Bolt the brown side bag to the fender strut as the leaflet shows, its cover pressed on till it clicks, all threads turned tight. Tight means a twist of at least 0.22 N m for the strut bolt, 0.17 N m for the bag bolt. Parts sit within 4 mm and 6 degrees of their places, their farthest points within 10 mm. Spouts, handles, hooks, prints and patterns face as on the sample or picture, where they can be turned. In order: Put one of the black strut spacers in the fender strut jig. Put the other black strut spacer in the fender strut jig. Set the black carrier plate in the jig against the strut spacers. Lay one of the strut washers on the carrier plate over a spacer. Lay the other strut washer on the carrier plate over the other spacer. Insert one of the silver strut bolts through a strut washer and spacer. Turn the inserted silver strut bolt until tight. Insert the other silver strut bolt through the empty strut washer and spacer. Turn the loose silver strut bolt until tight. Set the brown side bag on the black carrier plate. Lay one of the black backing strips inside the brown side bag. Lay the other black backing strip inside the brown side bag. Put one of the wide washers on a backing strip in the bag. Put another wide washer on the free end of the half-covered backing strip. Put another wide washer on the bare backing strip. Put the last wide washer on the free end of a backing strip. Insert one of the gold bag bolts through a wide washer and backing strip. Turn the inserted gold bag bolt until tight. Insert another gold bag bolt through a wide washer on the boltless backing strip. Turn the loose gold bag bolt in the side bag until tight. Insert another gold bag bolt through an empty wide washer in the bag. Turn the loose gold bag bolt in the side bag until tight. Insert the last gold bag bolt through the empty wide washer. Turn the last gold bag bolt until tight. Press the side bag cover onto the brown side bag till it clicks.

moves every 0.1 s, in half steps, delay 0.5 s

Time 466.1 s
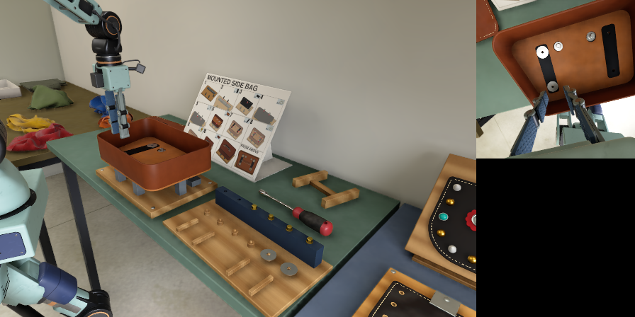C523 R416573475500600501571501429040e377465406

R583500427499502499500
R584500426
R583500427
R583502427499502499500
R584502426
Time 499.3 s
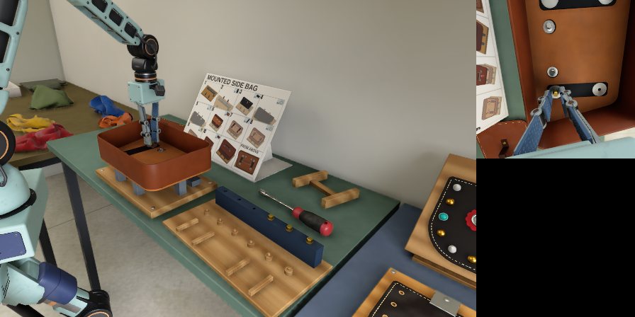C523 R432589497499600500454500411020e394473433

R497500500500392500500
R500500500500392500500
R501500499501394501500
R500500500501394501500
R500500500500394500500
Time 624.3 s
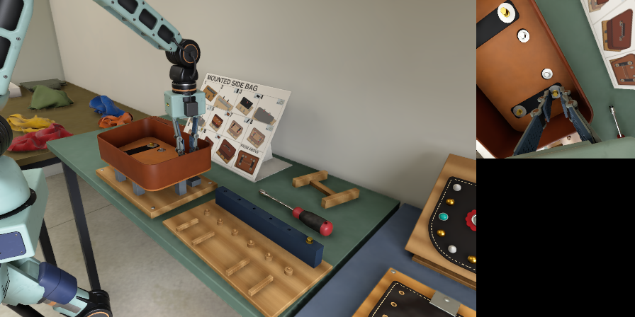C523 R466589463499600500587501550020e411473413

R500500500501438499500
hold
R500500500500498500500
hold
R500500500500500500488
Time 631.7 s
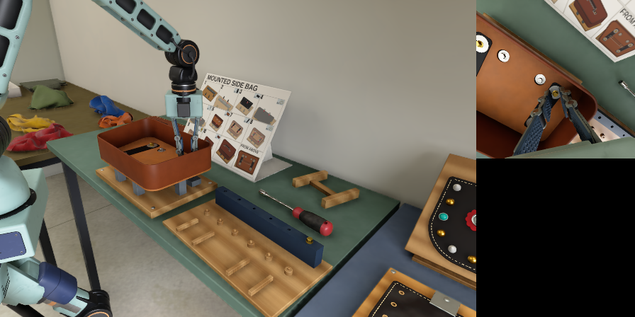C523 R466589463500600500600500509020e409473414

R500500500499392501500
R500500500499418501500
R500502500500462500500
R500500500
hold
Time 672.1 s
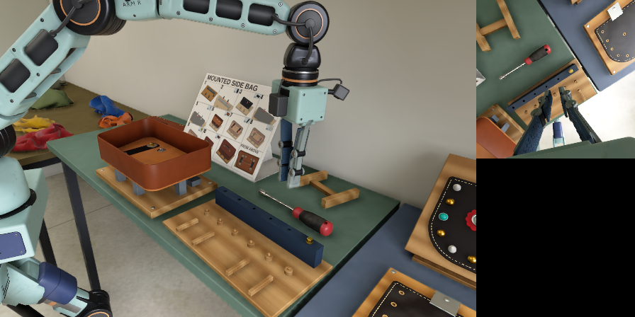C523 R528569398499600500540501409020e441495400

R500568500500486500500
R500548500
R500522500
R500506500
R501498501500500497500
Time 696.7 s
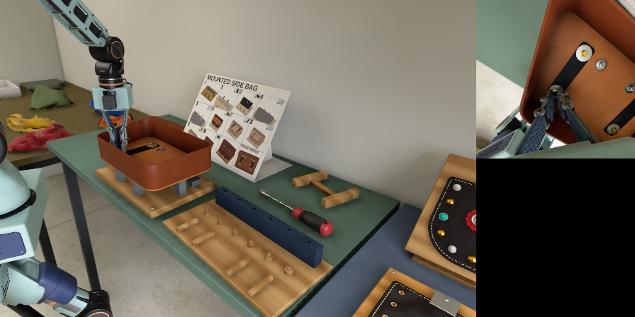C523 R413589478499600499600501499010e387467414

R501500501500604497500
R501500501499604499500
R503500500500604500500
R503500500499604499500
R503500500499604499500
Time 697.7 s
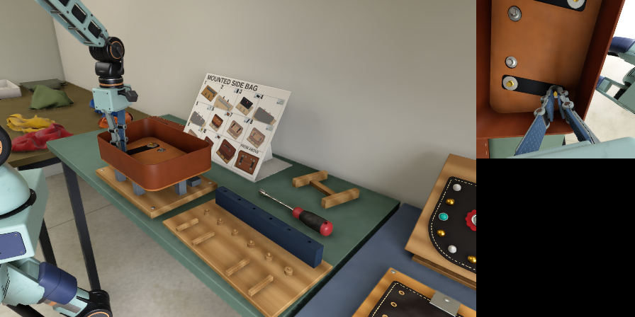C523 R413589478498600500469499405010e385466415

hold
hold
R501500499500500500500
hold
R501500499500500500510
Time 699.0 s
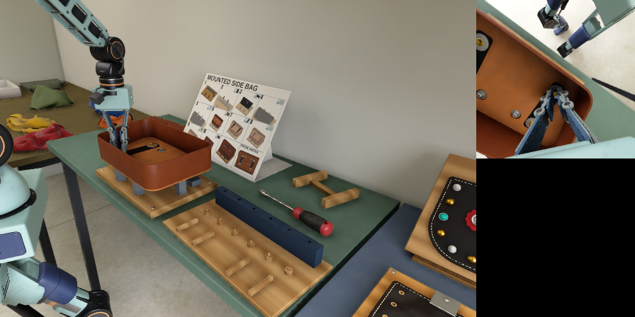C523 R413589478498600499400498490010e384466415

R500500500501484499500
R500500500503466497500
R499500501501436499500
R499500501500410500500
R500500500500398500500
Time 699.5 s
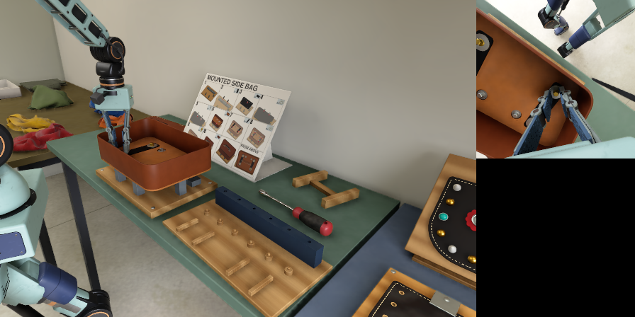C523 R413589478498600499401498490020e384466415

R501500499500396500500
R500500500500396500500
R500500500500396500500
R500500500500396500500
R500500500500396500500
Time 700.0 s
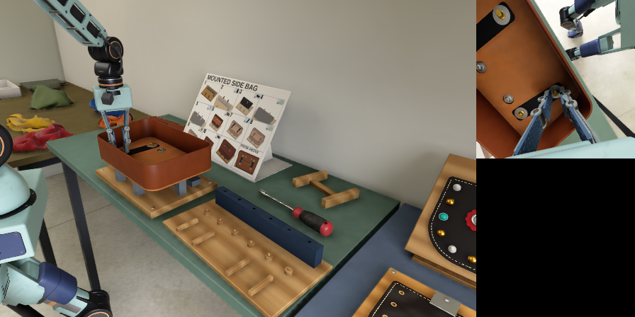C523 R413589478500600500415500447020e384466414

R500500500500398500500
R500500500500396500500
R500500500500396500500
R500500500500396500500
R500500500499396501500
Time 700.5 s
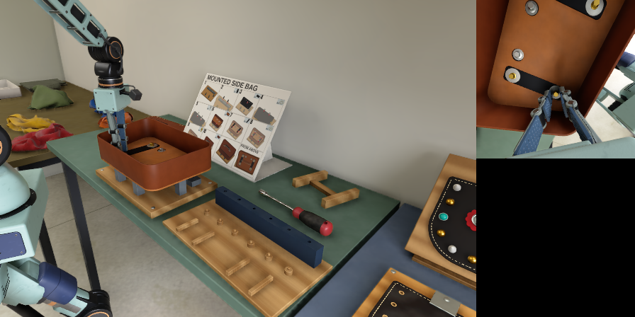C523 R413589478500600500498500400020e385466414

R500500500499396501500
R500500500500396500500
R500500500500398500500
R500500500500396500500
R500500500500394500500
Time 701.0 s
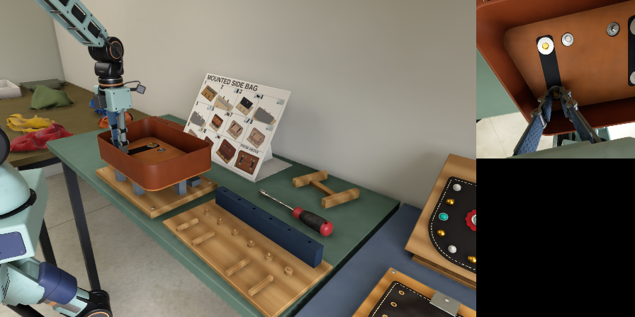C523 R413589478499600500581501442020e385466414

R500500500500396500500
R500500500501398501500
R500500500501396501500
R500500500500394500500
R500500500500396500500
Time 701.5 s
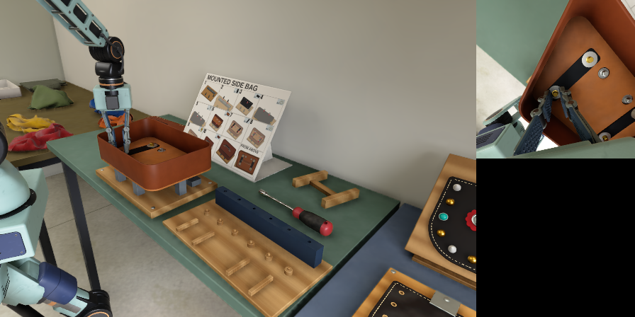C523 R413589478499600499594501535020e387466414

R500502500500396500500
R500500500500396500500
R500500500500402500500
R500500500500440500500
R500500500500480500500
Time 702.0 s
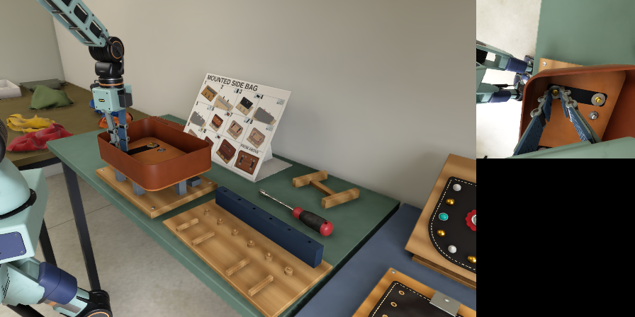C523 R413589478499600500523501597020e388467413

R500500500
hold
R500500500500500500488
hold
hold
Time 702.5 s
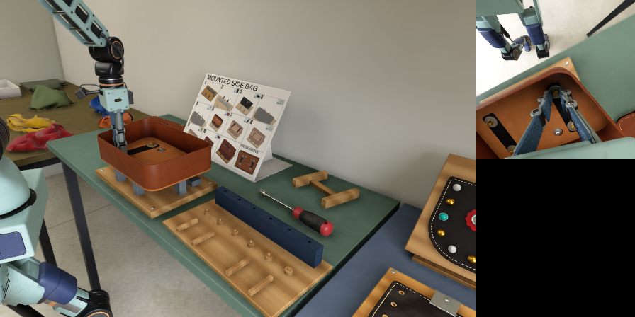C523 R413589478500600499443500582020e389467412

hold
hold
hold
R500500500500508500500
R500500500501544499500
R500500500501584499500
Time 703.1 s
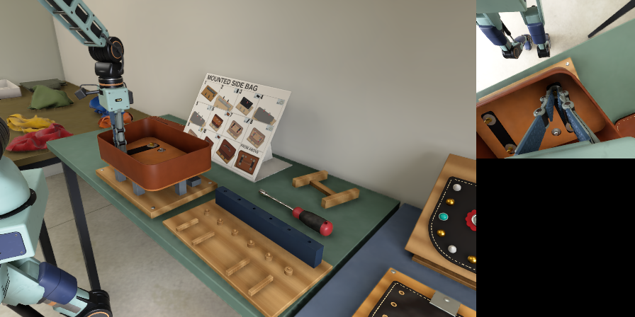C523 R413589478500600499441500581010e389467412

R500500500500604500500
R500500500500606500500
R500500500500606500500
R500500500501608499500
R499500501499606499500
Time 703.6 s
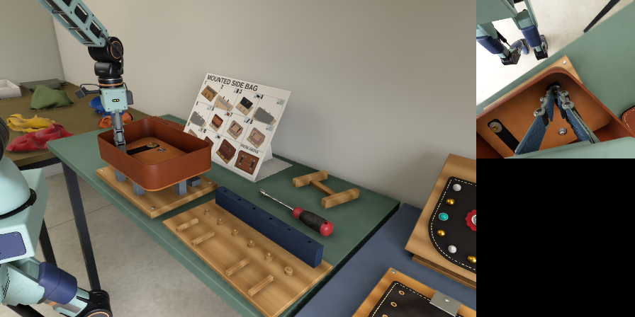C523 R413589478500600500461500592010e389467412

R499500501500606500500
R500500503501606499500
R500500503501606499500
R501500501500606500500
R501500501500606500500
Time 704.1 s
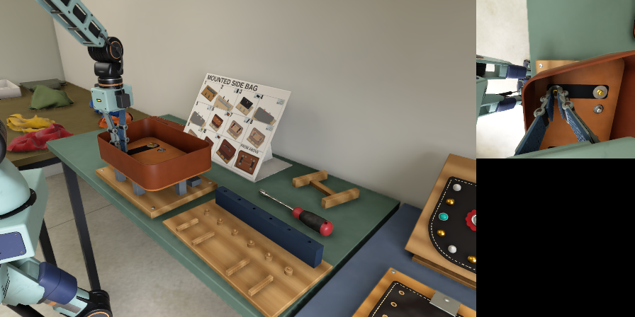C523 R413589478500600500557500582010e387466413

R501500501501606499500
R501500501501608499500
R501500501501608499500
R503500503500608500500
R503500503499608499500
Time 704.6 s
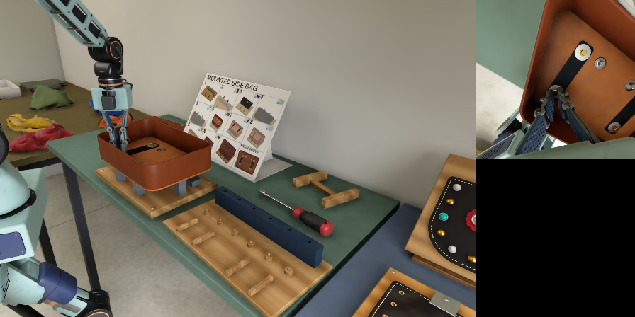C523 R413589478500600499600500496010e386466414

R503500500500608497500
R503500500501608499500
R503500500501608499500
R503500500500606497500
R503500500500604497500
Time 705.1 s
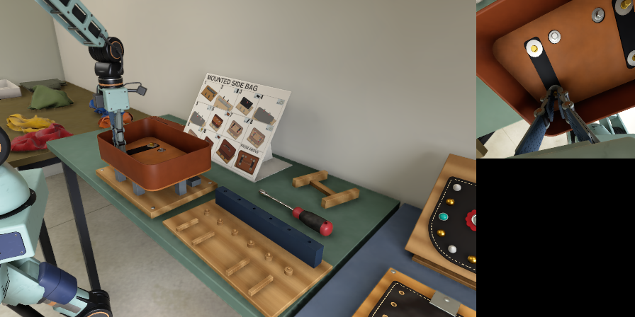C523 R413589478499600499559499419010e386466415

R503500500500606500500
R503500500500608500500
R503500500500606497500
R501500499500598497500
R501500499500562500500
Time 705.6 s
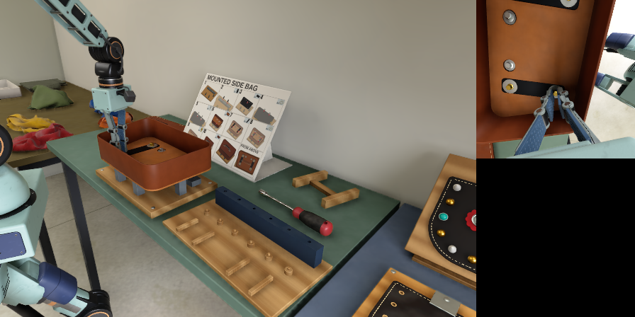C523 R413590478499600499454499411010e385466415

R501500499500522500500
hold
hold
R501500499500500500510
hold
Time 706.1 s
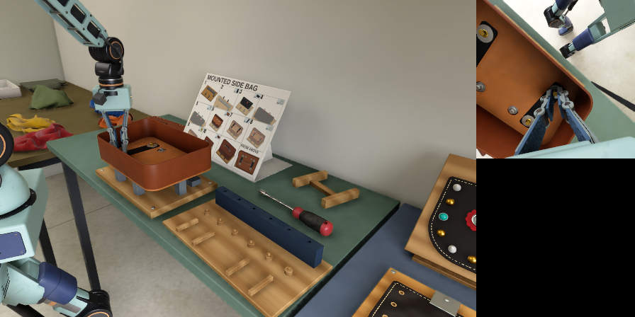C523 R413590478499600500401499485010e384466415

hold
hold
R500500500500492500500
R500500500500454500500
R500500500500414500500
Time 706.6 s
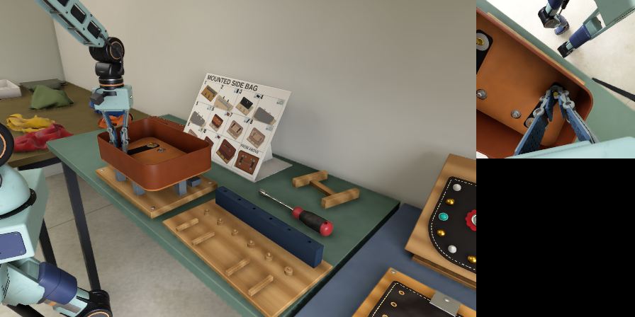C523 R413590478499600500401499490017e384466415

R500500500500398500500
R500500500500394500500
R500500500501394501500
R500502500501394501500
R500500500500394500500
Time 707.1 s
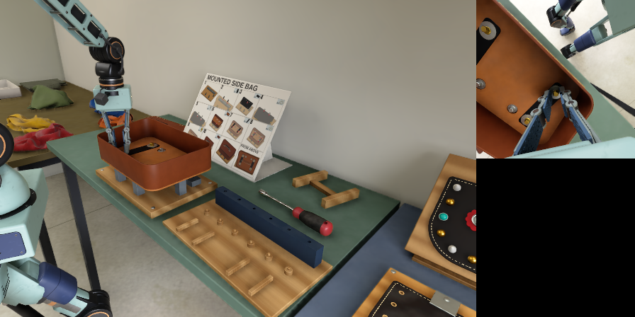C523 R413590478499600500406499467020e384466415

R499500501500394500500
R500500500501394501500
R500500500501392501500
R500500500500392500500
R500500500500394500500
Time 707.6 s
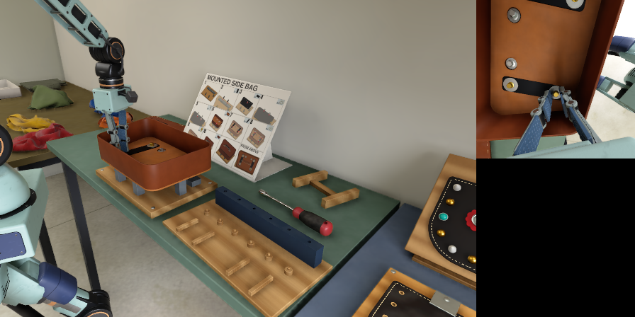C523 R413590478499600500477500403020e385466415

R500500500500392500500
R500500500501392501500
R500500500501394501500
R500500500500394500500
R500500500500392500500
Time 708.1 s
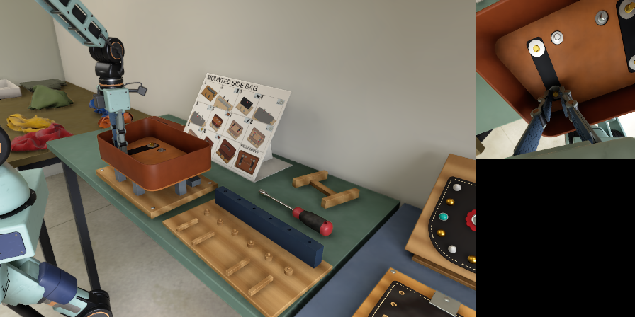C523 R413590478499600500570501428020e385466414

R500500500500392500500
R500500500501394501500
R500500500501392501500
R500500500500394500500
R500500500500394500500
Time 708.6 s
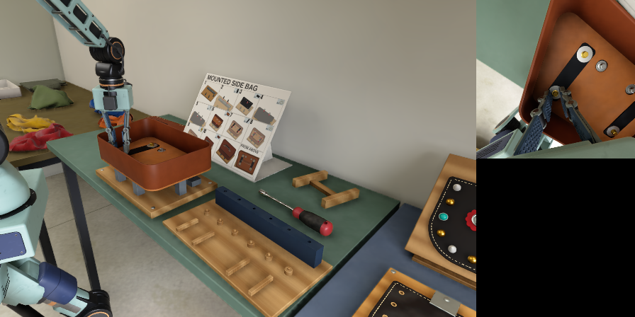C523 R413590478499600500598501521020e386466414

R500500500501394501500
R500500500501396501500
R500500500501392499500e511502494
R500500500501402499500
R501500499500438500500
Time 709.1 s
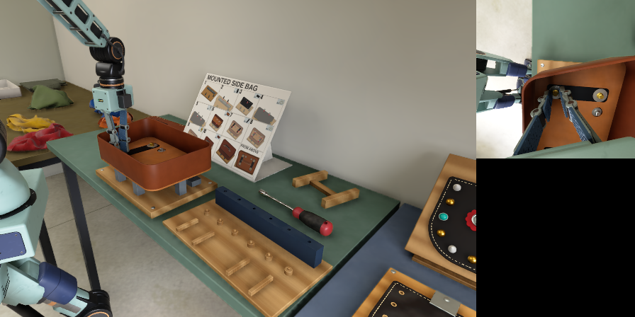C523 R413590478499600499534501594020e388467414

hold
hold
hold
R500500500501500501488
hold
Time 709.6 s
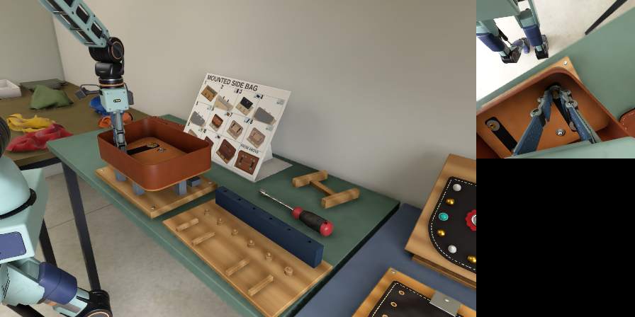C523 R413590478499600500444500583020e390467412

R500500500500500500500
hold
hold
R500502500500500500497
R500502500500524500500
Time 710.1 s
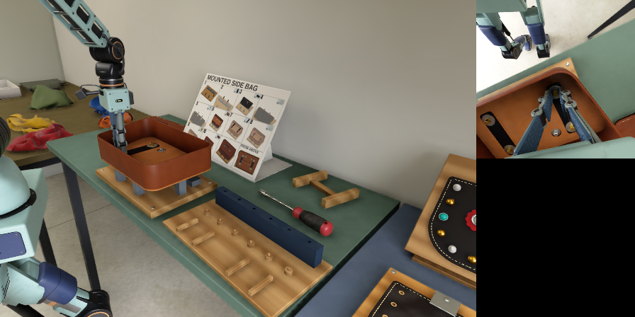C523 R413590478499600500441499581013e390467412

R500502500499568499500
R500502500499596499500
R500502500500606500500
R500502500500608500500
R499502501499608499500
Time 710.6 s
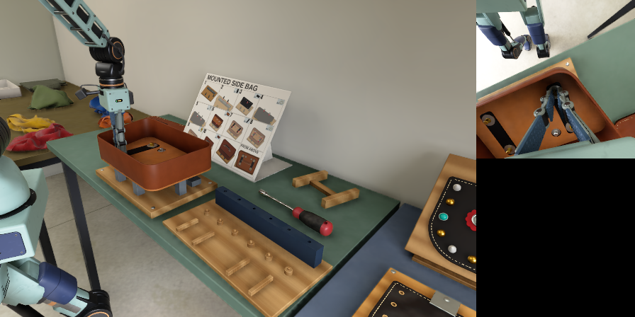C523 R413590478499600500443500582010e390467412

R499502501499608499500
R499502501500606497500
R499502501501608499500
R500502503500606500500
R500502503500608500500
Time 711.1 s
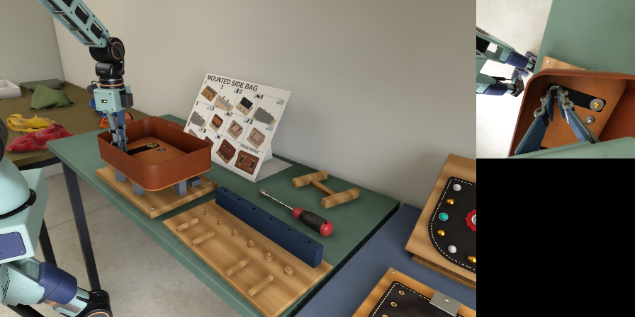C523 R413590478499600500530501596010e389467413

R500502503500606500500
R501502501501608499500
R501502501501606499500
R501502501499606499500
R503502503499608499500
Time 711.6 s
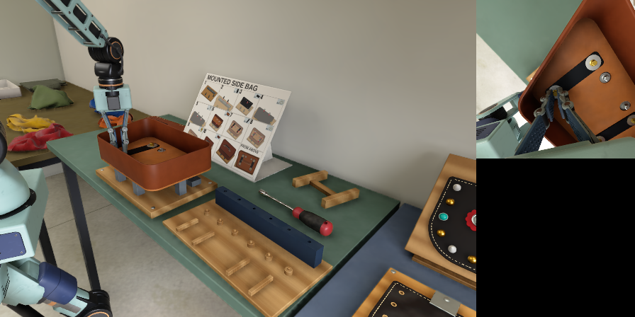C523 R413590478500600499597501526010e387467414

R501502501501608499500
R503502500501606499500
R503502500499606499500
R503502500499608499500
R503502500500606497500
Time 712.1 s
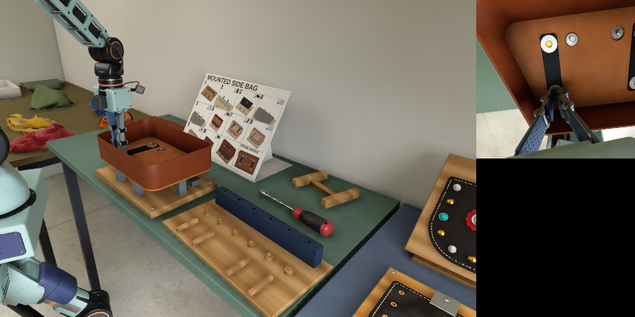C523 R413590478499600498574499432010e386467414

R503502500500608497500
R503502500500606500500
R503502500500606500500
R503502500499606499500
R501502499499606499500
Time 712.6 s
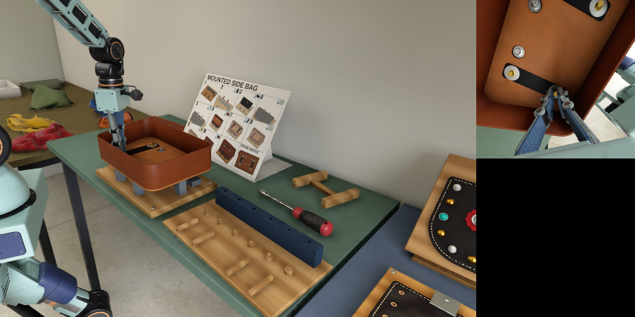C523 R413590478499600499482499402010e385467415

R501502499499582499500
R501502499499540499500
hold
hold
R501502499500498500510
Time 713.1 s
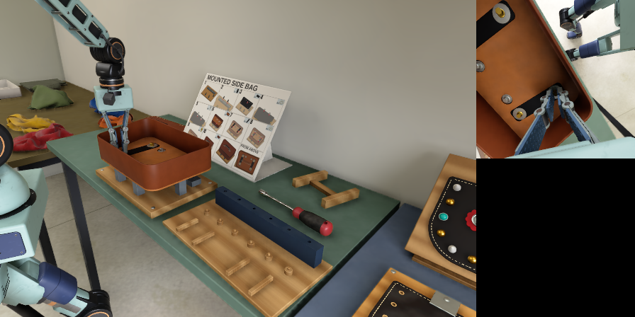C523 R413590478498600499407498463010e385467416

hold
hold
R500500500
R500498500500496500500
R500500500501484499500
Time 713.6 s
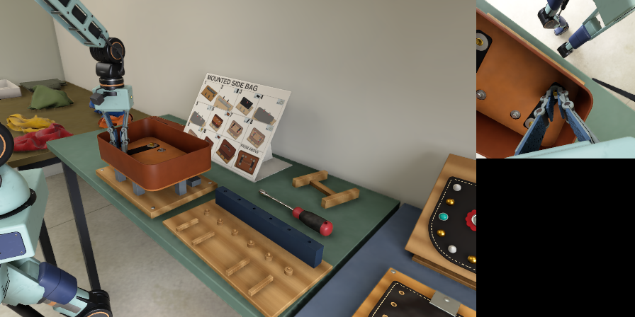C523 R413590478499600499401498490010e384467416

R500500500503466497500
R500500500501436499500
R500500500500410500500
R500500500501398501500
R500500500501396501500
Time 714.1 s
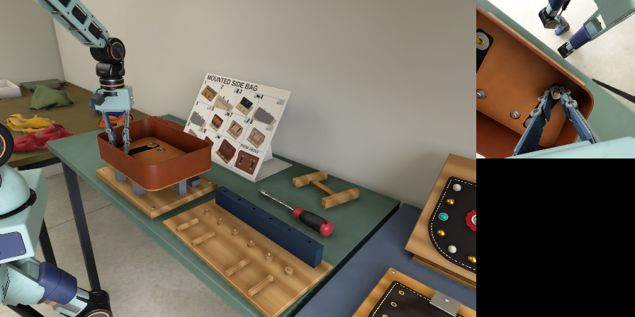C523 R413590478499600499401499487020e384467416

R500500500500396500500
R500500500500396500500
R500500500500396500500
R500500500500396500500
R500500500500396500500
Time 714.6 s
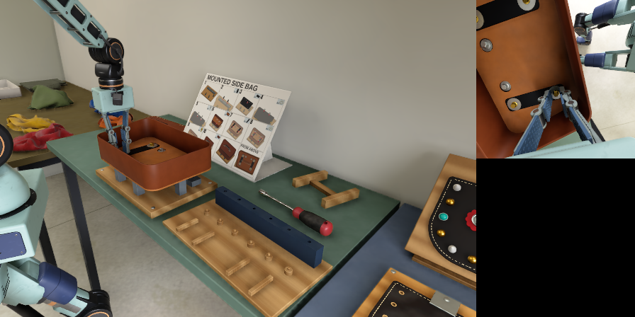C523 R413590478499600501435500424020e384466415

R500500500500396500500
R500500500501396501500
R500500500501396501500
R500500500501396499500
R500500500501396499500
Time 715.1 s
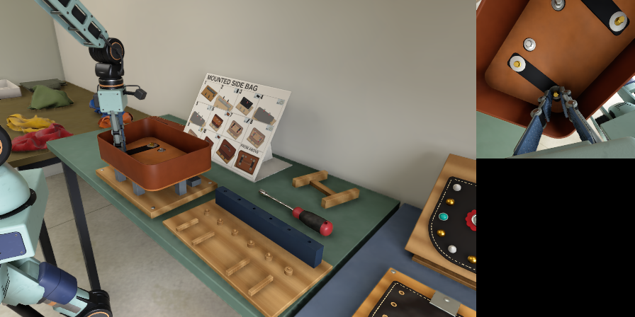C523 R413590478499600500527501404020e385466414

R500500500500396500500
R500500500500396500500
R500500500500398500500
R500500500500398500500
R500502500500396500500
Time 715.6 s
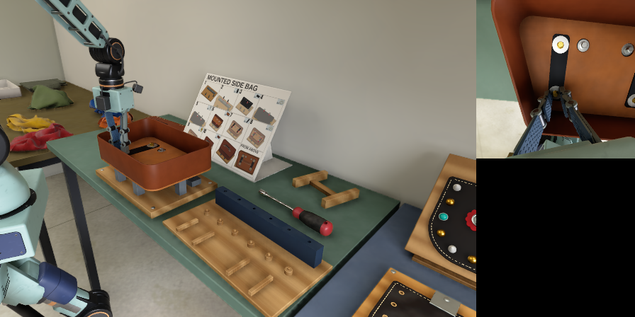C523 R413590478499600501595501468020e386466414

R500502500500394500500
R500500500501396501500
R500500500501398501500
R500500500501398499500
R500500500501394499500
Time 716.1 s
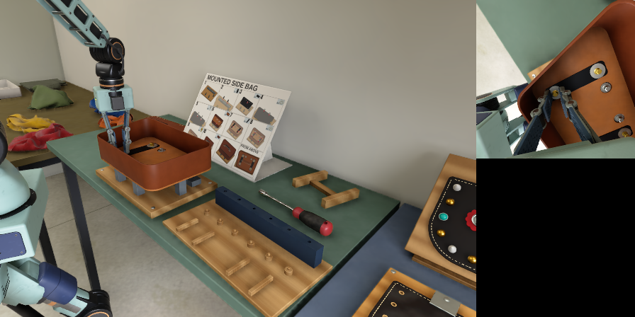C523 R413590478499600500580501561020e387467414

R500500500500396500500
R500500500500404500500
R500500500500440500500
hold
R500500500500496500500
